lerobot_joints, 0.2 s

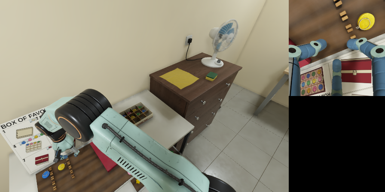R joints -25 55 73 -3 48 -6, 552 267 71, -1 -1 -100, 83 55 -1, 42, tips 0 -29 147, 25 14 147, -25 14 147. Torso joints 318. Base. Camera 36 159 779, 61 -46 -65, -60 -80 0
{"j1.pos": -25.5, "j2.pos": 55.2, "j3.pos": 73.0, "j4.pos": -2.7, "j5.pos": 48.4, "j6.pos": -6.3, "grip.pos": 29, "thumb_x.pos": 0.0, "thumb_y.pos": -28.8, "thumb_z.pos": 146.8, "index_x.pos": 24.9, "index_y.pos": 14.2, "index_z.pos": 147.0, "middle_x.pos": -24.9, "middle_y.pos": 14.4, "middle_z.pos": 146.8, "t1.pos": 318.1, "forward.pos": 0.0, "left.pos": 0.0, "turn_left.pos": 0.0}

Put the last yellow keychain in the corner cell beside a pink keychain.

{"j1.pos": -29.7, "j2.pos": 60.1, "j3.pos": 66.1, "j4.pos": -2.9, "j5.pos": 50.5, "j6.pos": -5.4, "grip.pos": 29, "thumb_x.pos": 0.0, "thumb_y.pos": -29.1, "thumb_z.pos": 147.1, "index_x.pos": 24.8, "index_y.pos": 14.2, "index_z.pos": 147.0, "middle_x.pos": -25.2, "middle_y.pos": 14.7, "middle_z.pos": 146.9, "t1.pos": 318.0, "forward.pos": -0.2, "left.pos": 0.2, "turn_left.pos": 0.0}
